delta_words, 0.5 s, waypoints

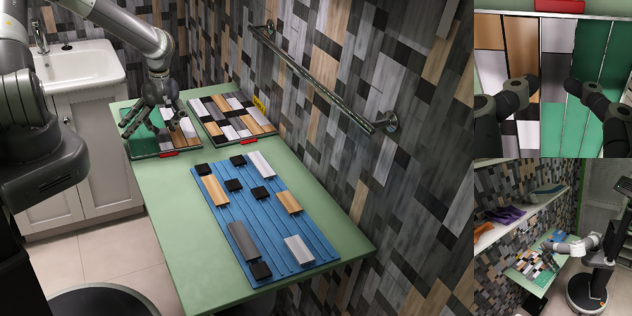R -211 761 1125, -1 100 1, -94 -1 -33, 29, tips 0 -29 176, 30 123 159, 0 23 178, -30 125 157. Base. Camera 818, 2 62 79, 100 -3 0

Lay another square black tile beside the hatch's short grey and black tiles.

R right 146 up 8 near 127 ccw 2 close 2t500503500i500503497m500500500r500500500 B500500500
